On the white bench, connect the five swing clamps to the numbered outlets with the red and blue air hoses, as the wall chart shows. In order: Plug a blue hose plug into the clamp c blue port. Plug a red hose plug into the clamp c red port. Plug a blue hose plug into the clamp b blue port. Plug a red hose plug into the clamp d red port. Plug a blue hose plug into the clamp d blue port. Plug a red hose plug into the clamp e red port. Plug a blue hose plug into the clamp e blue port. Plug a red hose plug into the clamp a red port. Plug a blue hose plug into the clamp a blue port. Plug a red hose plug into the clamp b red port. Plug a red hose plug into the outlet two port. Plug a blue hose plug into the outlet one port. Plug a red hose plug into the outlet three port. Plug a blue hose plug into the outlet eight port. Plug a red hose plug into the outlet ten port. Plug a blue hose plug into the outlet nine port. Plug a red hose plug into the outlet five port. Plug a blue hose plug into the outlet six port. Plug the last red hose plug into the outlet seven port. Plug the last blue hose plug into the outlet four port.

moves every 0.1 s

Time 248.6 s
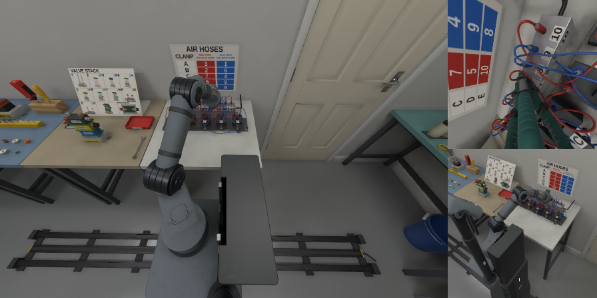C552 R486648468502567575586536465019e469568364 E411552

hold
hold
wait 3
R500501500
hold
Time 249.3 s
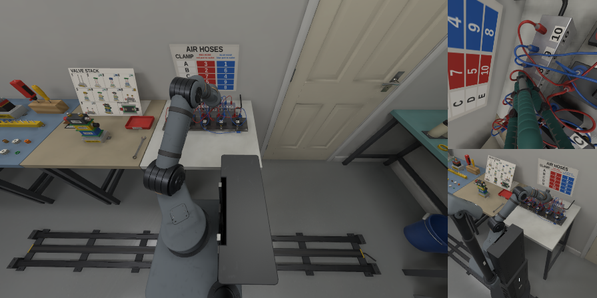C552 R486648468502566575586537465021e469568364 E411552

R500501500
R500501500
hold
hold
R500498497
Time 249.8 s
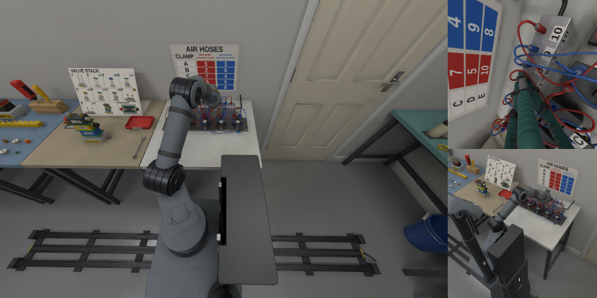C552 R486648468502566575586537465020e469568364 E411552

R500495494
R499491491
R499489489
R500487486496497497500
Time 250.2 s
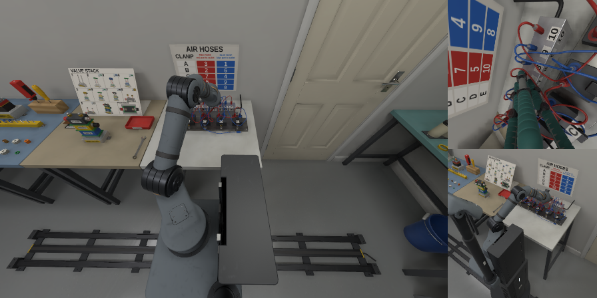C552 R486645464502566575586537465021e468565361 E411552

R501485484493494494500
R504486486492493493500
R504490489492492493500
R504493490492493493500
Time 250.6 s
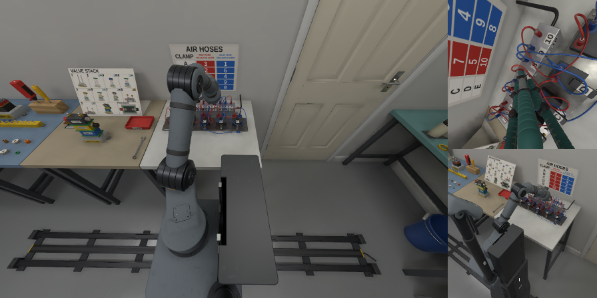C552 R486639458502574568593524471021e472556358 E411552

R504493491491493493500
R505492491491493493500
R508491487489490490500
R511489482484486485500
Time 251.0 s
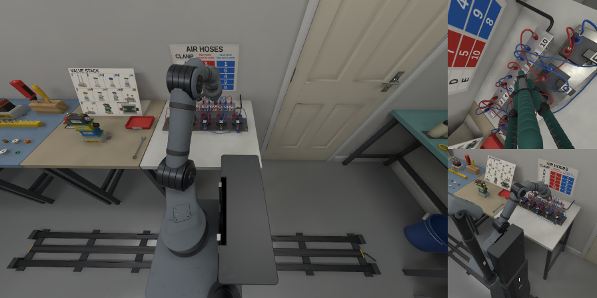C552 R489635453503582557598509480021e472555357 E411552

R514490478481484482500
R515493477481484482500
R515498477481484482500
R513502477480483482500
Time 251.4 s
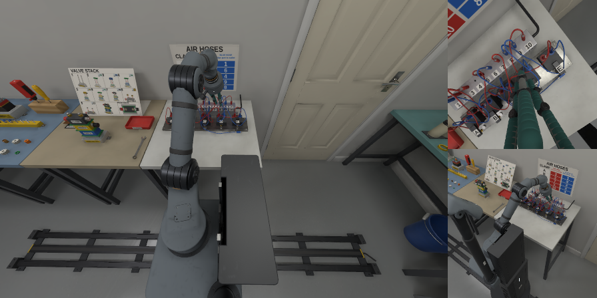C552 R495632444516592535598481505022e473557360 E411552

R511505478480483482500
R510507478480483482500
R510511479480483482500
R509514480480483482500
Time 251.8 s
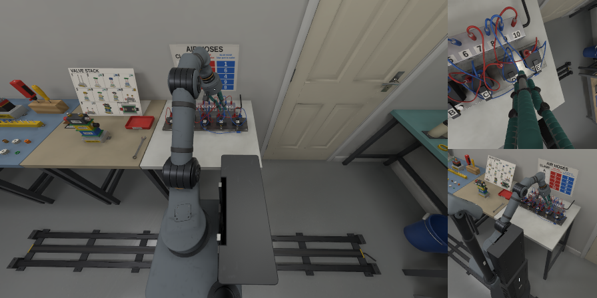C552 R500635434535593514585463537022e469561365 E411552

R508516481480483482500
R507518482479482482500
R507521484479483482500
R506523486480483482500
